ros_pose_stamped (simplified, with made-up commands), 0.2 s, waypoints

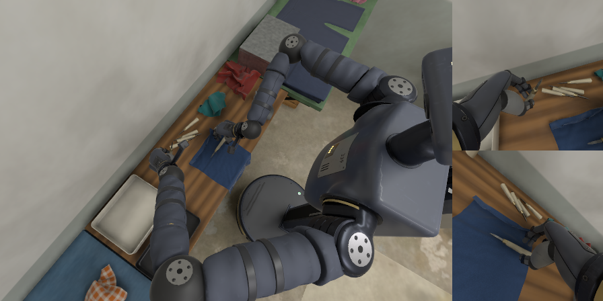R 483 -10 37, 1 0 -100, 100 -5 1, 26, tips 15 26 124, 24 67 125, 6 67 125, -10 41 66, -21 40 59. L 604 195 117, 4 -42 -90, -100 -8 0, 8, tips 15 -37 123, 24 -60 125, 6 -60 124, -10 -42 56, -22 -42 51. Base. Camera 311 347 876, 14 -35 -92, -85 -52 7
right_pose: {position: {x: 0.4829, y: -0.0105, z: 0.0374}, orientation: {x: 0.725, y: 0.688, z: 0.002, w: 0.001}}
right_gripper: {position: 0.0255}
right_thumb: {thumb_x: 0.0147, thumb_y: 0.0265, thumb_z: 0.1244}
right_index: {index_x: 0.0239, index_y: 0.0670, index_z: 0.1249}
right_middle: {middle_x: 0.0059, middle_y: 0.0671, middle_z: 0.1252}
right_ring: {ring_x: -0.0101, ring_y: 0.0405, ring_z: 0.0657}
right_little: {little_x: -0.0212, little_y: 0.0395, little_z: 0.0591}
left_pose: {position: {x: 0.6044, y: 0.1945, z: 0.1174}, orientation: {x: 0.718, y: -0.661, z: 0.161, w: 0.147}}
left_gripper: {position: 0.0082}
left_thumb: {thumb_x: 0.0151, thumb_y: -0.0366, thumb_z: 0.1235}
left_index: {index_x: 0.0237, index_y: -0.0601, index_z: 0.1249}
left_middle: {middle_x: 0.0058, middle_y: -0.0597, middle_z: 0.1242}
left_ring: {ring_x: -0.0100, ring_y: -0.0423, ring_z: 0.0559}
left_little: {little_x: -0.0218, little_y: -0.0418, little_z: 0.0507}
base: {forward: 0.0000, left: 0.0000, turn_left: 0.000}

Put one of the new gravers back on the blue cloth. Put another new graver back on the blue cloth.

right_pose: {position: {x: 0.4855, y: -0.0148, z: 0.0524}, orientation: {x: 0.726, y: 0.688, z: 0.002, w: 0.001}}
right_gripper: {position: 0.0251}
right_thumb: {thumb_x: 0.0148, thumb_y: 0.0263, thumb_z: 0.1243}
right_index: {index_x: 0.0239, index_y: 0.0671, index_z: 0.1249}
right_middle: {middle_x: 0.0059, middle_y: 0.0663, middle_z: 0.1251}
right_little: {little_x: -0.0216, little_y: 0.0396, little_z: 0.0585}
left_pose: {position: {x: 0.6042, y: 0.1946, z: 0.1175}, orientation: {x: 0.718, y: -0.662, z: 0.161, w: 0.147}}
left_gripper: {position: 0.0000}
left_thumb: {thumb_x: 0.0163, thumb_y: -0.0422, thumb_z: 0.1216}
left_index: {index_x: 0.0229, index_y: -0.0554, index_z: 0.1233}
left_middle: {middle_x: 0.0057, middle_y: -0.0569, middle_z: 0.1231}
left_ring: {ring_x: -0.0105, ring_y: -0.0419, ring_z: 0.0565}
left_little: {little_x: -0.0211, little_y: -0.0410, little_z: 0.0513}
base: {forward: -0.0001, left: 0.0000, turn_left: -0.001}
